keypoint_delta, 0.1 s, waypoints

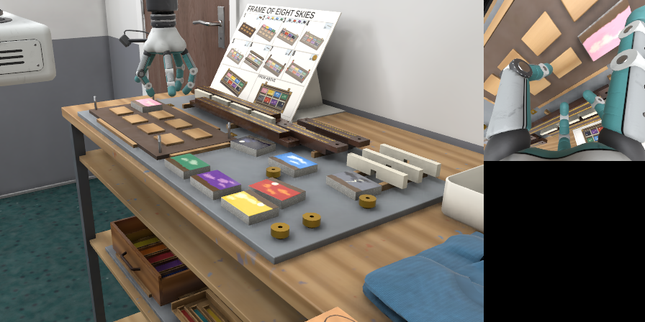R -183 277 1233, 2 100 -3, 86 0 51, 71, tips 0 -44 147, 111 -36 131, 26 35 147, -26 35 147, -113 -37 129. Base. Camera 369, 0 36 93, 100 0 0

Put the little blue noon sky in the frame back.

R540499454502500489506501500t500500500i502499498m500500500r501499500l500500500 B500500500
